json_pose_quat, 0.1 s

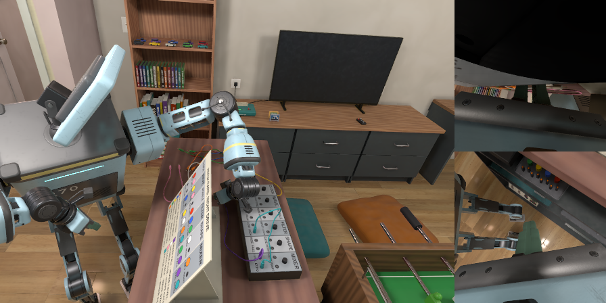R 286 10 60, -17 50 -85, 95 31 -1, 0. L 318 455 16, -69 -7 -72, 11 -99 -1, 9. Base. Camera 1005 -9 781, -68 48 -55, 54 84 7
{"right": {"position": [0.286, 0.010, 0.060], "rotation": [0.223, -0.567, -0.777, -0.159], "gripper": 0.000}, "left": {"position": [0.318, 0.455, 0.016], "rotation": [0.016, 0.925, 0.052, -0.376], "gripper": 0.009}, "base": [0.000, 0.000, 0.000]}

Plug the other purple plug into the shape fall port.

{"left": {"position": [0.323, 0.462, 0.029], "rotation": [0.013, 0.932, 0.045, -0.360], "gripper": 0.000}}
